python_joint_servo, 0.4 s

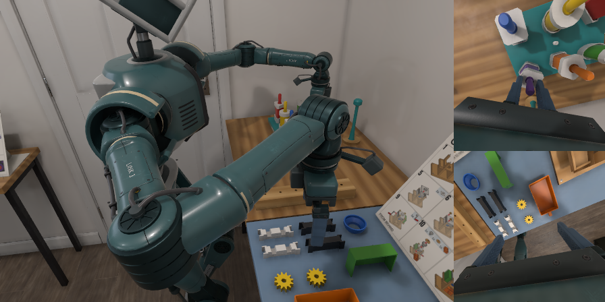R joints 95 65 -83 112 -84 100 -133, 413 -298 245, 0 0 -100, 0 -100 0, 110. L joints 82 55 -85 76 -95 89 3, 524 387 135, -3 2 -100, 31 95 1, 28. Torso joints 409. Base. Camera 324 -721 660, -13 84 -53, 99 11 -7
right.servo_j([1.660, 1.138, -1.449, 1.953, -1.462, 1.740, -2.314])
right.gripper.move(0.110)
left.servo_j([1.433, 0.956, -1.487, 1.324, -1.652, 1.560, 0.054])
left.gripper.move(0.028)
torso.move(0.409)
base.move(0.000, 0.000, 0.000)

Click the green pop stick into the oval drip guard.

left.servo_j([1.444, 0.958, -1.483, 1.327, -1.649, 1.575, 0.056])
